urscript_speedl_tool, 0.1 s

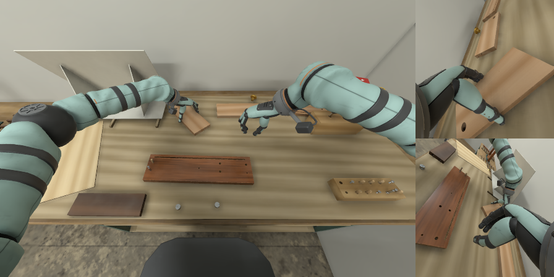R 132 337 292, -1 100 0, -91 -1 43, 17, tips 12 24 105, 17 53 106, 4 54 105. L -86 454 485, 0 100 0, -76 0 -65, 81, tips 11 8 104, 18 -86 105, 4 -86 105. Base. Head 0 42. Camera 480, 0 79 62, 100 0 0

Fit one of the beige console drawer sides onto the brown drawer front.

speedl(in_tool([0.000, 0.000, 0.000, 0.00, 0.00, 0.00]), a=5) # right
rq_move(201) # right
set_thumb([0.000, 0.000, 0.000]) # right
set_index([0.000, 0.000, 0.000]) # right
set_middle([0.000, 0.000, 0.000]) # right
speedl(in_tool([0.026, 0.018, 0.000, -0.01, 0.00, 0.58]), a=5) # left
rq_move(46) # left
set_thumb([0.000, 0.000, 0.000]) # left
set_index([0.000, 0.000, 0.000]) # left
set_middle([0.000, 0.000, 0.000]) # left
set_base([0.000, 0.000, 0.00])
set_head([0.00, 0.00])
